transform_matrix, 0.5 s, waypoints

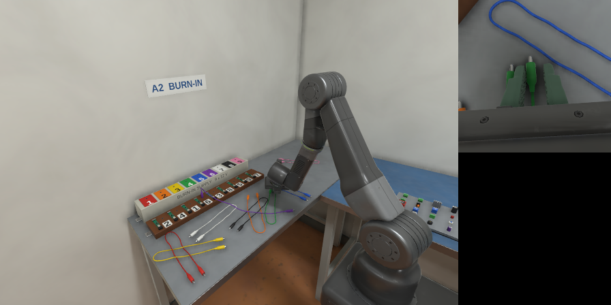R 553 -155 816, 41 -49 -77, -77 -64 0, 21. Base. Camera 4 563 1406, 72 -57 -39, -64 -76 -7
matrix: 0.488 -0.770 0.411 0.553 -0.592 -0.638 -0.492 -0.155 0.641 -0.002 -0.767 0.816; gripper: 0.021
base: 0.000 0.000 0.000

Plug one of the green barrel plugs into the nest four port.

matrix: 0.488 -0.770 0.410 0.553 -0.591 -0.638 -0.494 -0.155 0.642 -0.001 -0.766 0.815; gripper: 0.000
